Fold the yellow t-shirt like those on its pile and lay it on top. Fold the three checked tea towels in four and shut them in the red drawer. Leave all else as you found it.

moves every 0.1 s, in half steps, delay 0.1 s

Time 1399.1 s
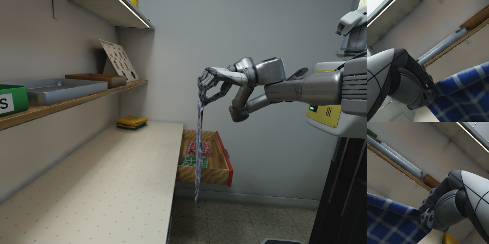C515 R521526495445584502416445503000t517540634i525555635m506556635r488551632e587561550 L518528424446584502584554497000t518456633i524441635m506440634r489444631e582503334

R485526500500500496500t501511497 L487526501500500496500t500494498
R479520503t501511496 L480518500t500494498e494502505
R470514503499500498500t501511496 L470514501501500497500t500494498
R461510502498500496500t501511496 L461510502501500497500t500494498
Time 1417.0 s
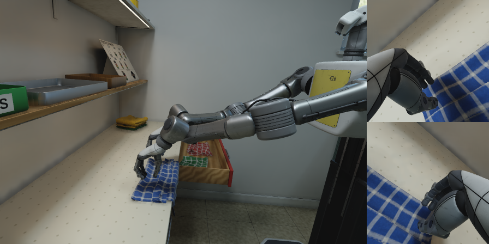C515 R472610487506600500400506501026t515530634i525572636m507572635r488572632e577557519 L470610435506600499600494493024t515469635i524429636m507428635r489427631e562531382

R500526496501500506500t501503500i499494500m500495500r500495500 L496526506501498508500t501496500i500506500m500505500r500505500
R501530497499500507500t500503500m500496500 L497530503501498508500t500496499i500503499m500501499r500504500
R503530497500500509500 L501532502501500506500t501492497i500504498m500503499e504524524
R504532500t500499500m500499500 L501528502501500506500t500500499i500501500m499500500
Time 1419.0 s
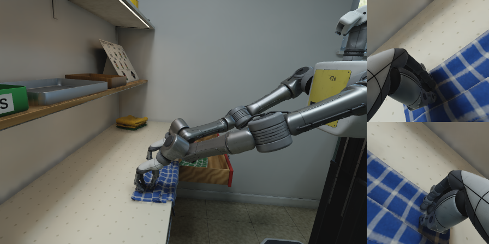C515 R470625486499600500400499500008t517538634i525562635m507563635r488564632e580561514 L468625436499600500600501494008t517461634i525437636m506437636r489437631e565542390

R495506502 L496504500
R487506501 L487504501
R481506502t500502500 L478504501i500499500m501500500
R479508498500498500500t501504500 L476504500
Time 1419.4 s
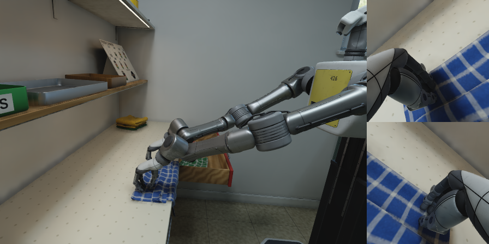C515 R469625486499600500400499500011t516535635i525562635m507563635r488564632e578558511 L467625436499600501600501494009t516463635i525438635m506438635r489437631e565543393

R484506503500500500500t501507499 L474504501
R494506507t502510498e490470469 L480504500t501495499e506508570
Rt502510498 Lt501493498m499499500
Rt502511498 Lt501493498
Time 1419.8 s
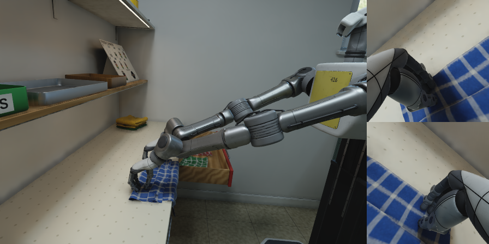C515 R465625486500600499400500500014t515532636i525562635m507563635r488564632e573548501 L462625436500600501600500494011t516466635i525438635m507439635r489437631e565544404

Rt501505499 Lt501497499
R507504501 Lm500499501
Rt501505499
R511502495500498500500e506516513 L504494500
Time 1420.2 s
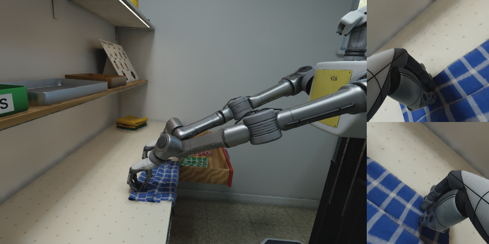C515 R465625486499600500400499500009t516538635i525562635m507563635r488564632e573546500 L461625436499600500600501494007t517461634i524438635m506437635r489437631e565543406

R509488496500500500500e510528531 L506482499i501498501
R506468504t501504499e508530542 L506468499
R505456506t500500499e505516540 L508456499499500498500t500501501i501500500
R515454504501500497500t499497500e501502526 L514454498499500494500i500501500
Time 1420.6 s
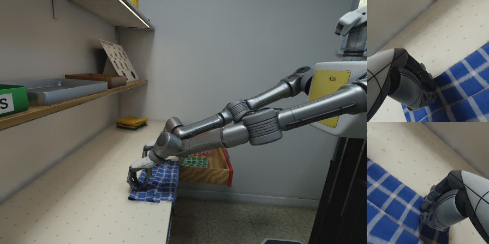C515 R464623486500600500400500500004t517542634i525562635m507563635r488564632e575552506 L460623436499600500600501494008t517460634i525436636m506437636r489437631e564541400

R523462503500500491500t499496501e497494512 L523462498499500489500
R532470503500500485500e500496513 L534470498500500485500m500501500
R543476502500500485500 L546476495500500485500
R552482503500500485500 L554480493498500486500
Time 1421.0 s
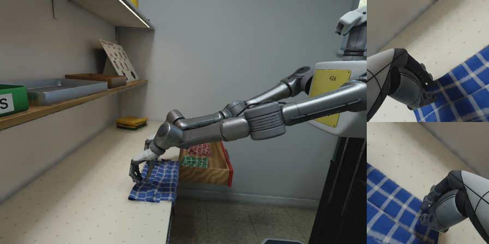C515 R468615487505600500400505500008t517539634i525563635m507563635r488564632e575554513 L464615436506600499600494494008t516462635i525437636m506437636r489437631e562535393

R554486504500500487500 L558486493498500486500
R547492503499500489500 L551490496499500489500
R536496501500500491500 L540496495500500491500
R522498501 L523498498
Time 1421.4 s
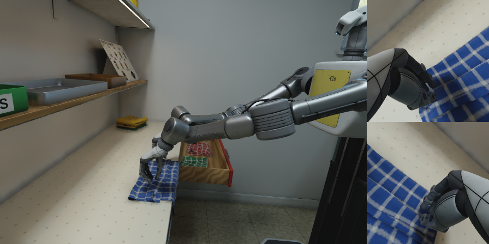C515 R479613487514599500401514501008t517539634i525563635m507563635r488564632e580561521 L476612435514599498599486495008t516462635i525437636m506438636r489437631e562531382

L511500499
R503498501499500498500
hold
hold
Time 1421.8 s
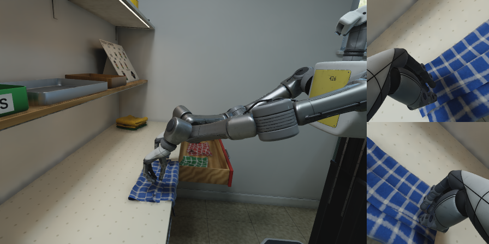C515 R481613488516599500401516501008t517539634i525563635m507563635r488564632e581562522 L478612434516599499598483494008t516462635i525437636m506438636r489437631e563531380

R505498502 L503496503
R508498507 L506496508 B501502501
R511498515 L508498514 B503504502
R513498518500502500500 L510500517 B504505503
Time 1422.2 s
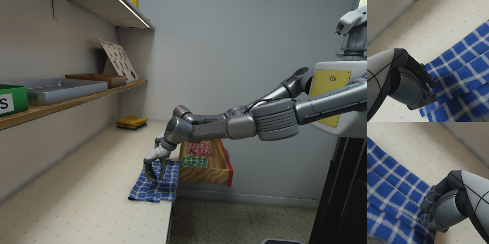C515 R482612488516599500401516501008t517539634i525563635m507563635r488564632e581562522 L479612435517599499598483495008t516462635i525437636m506438636r489437631e562531379

R514500522 L513500523499502498500 B505506504
R518500529 L517498527 B507508504
R521498532500502500500 L519496531500502500500 B508510505
R522498534 L518498534 B508511506
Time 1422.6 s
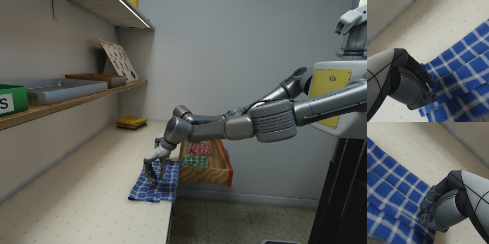C515 R482613488516599500401516501008t517539634i525563635m507563635r488564632e580565523 L479612435517598498598483495008t516462635i525437636m506438636r489437631e560531378

R524496538502502499500 L519498537500502500500 B509511506
R526498539500504500500 L521498541500504500500e496500526 B509512506
R526500543 L522498543 B510512506
R526498543499502498500 L524498542500502500500 B510512507
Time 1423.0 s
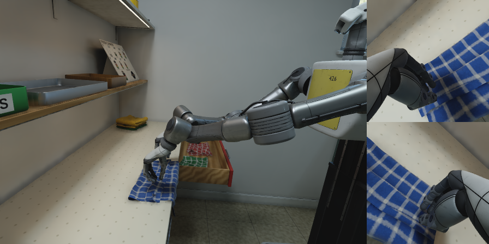C515 R482613488516599500401516501008t517539634i525563635m507563635r488564632e580569523 L479612435517599498598483495008t516462635i525437636m506438636r489437631e557531374

R525498541501502497500 L522498543500504500500 B510513507
R525498539502502499500 L520498539 B509513506
R526498537500502500500 L519498537500502500500 B509512506
R523498536500502500500 L519498537 B509511506
